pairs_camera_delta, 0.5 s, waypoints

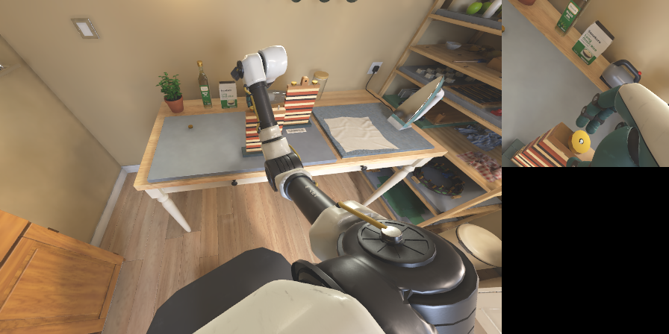R 10 -246 682, -2 63 78, -31 -74 60, 35, tips 15 22 124, 24 72 125, 7 72 125, -10 40 64, -22 39 58. Base. Head -29 49. Camera 666, 2 -63 -78

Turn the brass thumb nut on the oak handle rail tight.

position x=+1 y=+1 z=+1 rotation rx=+0.6 ry=-7.7 rz=-9.4 grip=-9 thumb thumb_x=+1 thumb_y=+8 thumb_z=-1 index index_x=+0 index_y=-5 index_z=-1 middle middle_x=+0 middle_y=-4 middle_z=-1 ring ring_x=+0 ring_y=+0 ring_z=+1 little little_x=+0 little_y=+0 little_z=+0 | base forward=+0 left=+0 turn_left=+0.0
